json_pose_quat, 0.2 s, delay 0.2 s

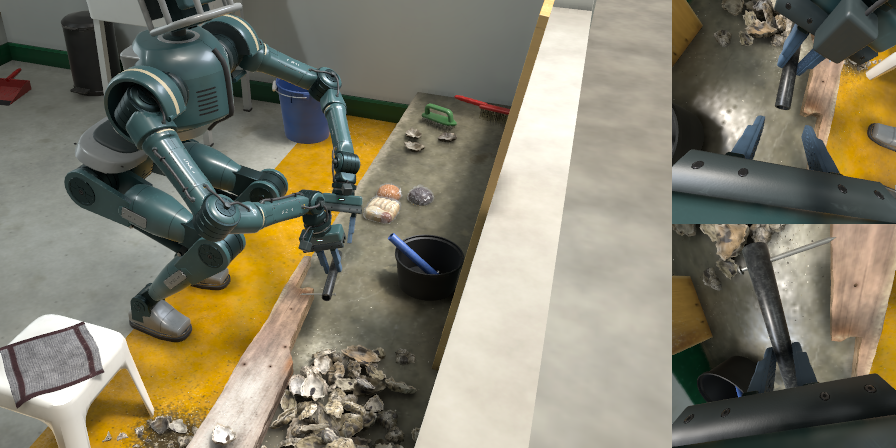R 464 -62 325, 29 6 -95, -94 -16 -30, 24. L 441 50 344, 10 -56 -82, -99 -17 0, 52. Camera 943 -1464 1453, -27 79 -55, 94 33 2
{"right": {"position": [0.464, -0.062, 0.325], "rotation": [0.117, -0.755, 0.639, -0.095], "gripper": 0.024}, "left": {"position": [0.441, 0.050, 0.344], "rotation": [0.193, 0.728, -0.616, 0.229], "gripper": 0.052}}

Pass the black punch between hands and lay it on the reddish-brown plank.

{"right": {"position": [0.464, -0.061, 0.326], "gripper": 0.000}, "left": {"position": [0.450, 0.012, 0.330], "rotation": [0.192, 0.729, -0.616, 0.229], "gripper": 0.012}}
